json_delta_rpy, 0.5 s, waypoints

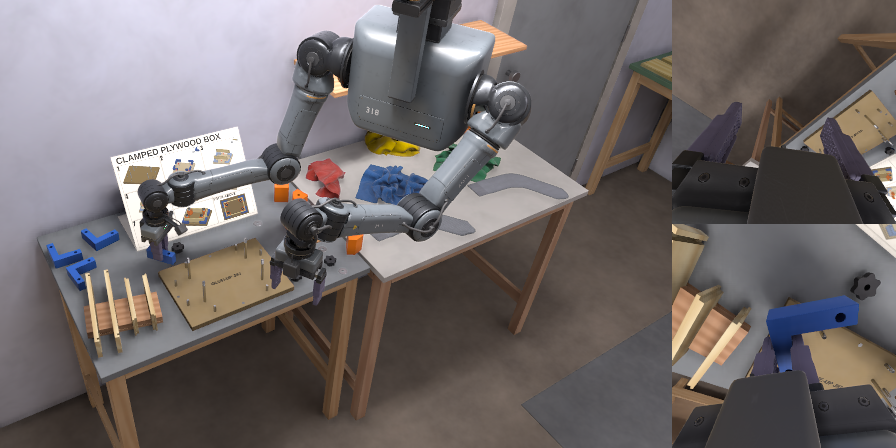R 383 -556 117, 0 0 -100, -99 -11 0, 19. L 532 -54 352, 1 0 -100, 0 -100 0, 94. Base. Camera 1474 366 1420, -72 -26 -64, -41 91 8

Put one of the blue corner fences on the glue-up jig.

{"right": {"position": {"x": 0.0, "y": 28.7, "z": -27.7}, "rotation": {"roll": -0.4, "pitch": 0.0, "yaw": -34.8}, "grip": 0.00}, "left": {"position": {"x": -0.1, "y": 0.0, "z": 0.0}}}
